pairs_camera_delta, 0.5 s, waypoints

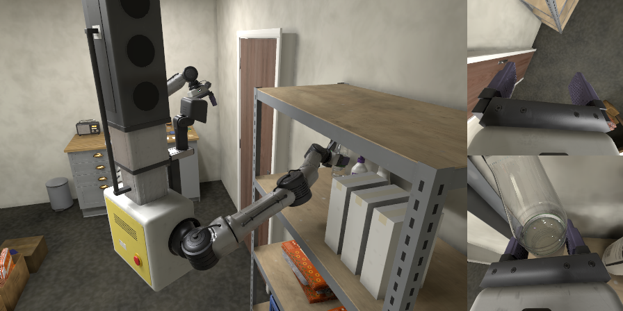R 504 14 1400, 84 11 53, 47 33 -82, 61. L -138 -235 1461, 41 88 24, -79 47 -38, 94. Base. Camera 631, -1 -93 -37

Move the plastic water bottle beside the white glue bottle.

R: position x=+1 y=+2 z=+1 rotation rx=+0.0 ry=-0.5 rz=-0.2 grip=+33 | L: position x=+0 y=+0 z=+0 | base forward=+0 left=+0 turn_left=+0.0
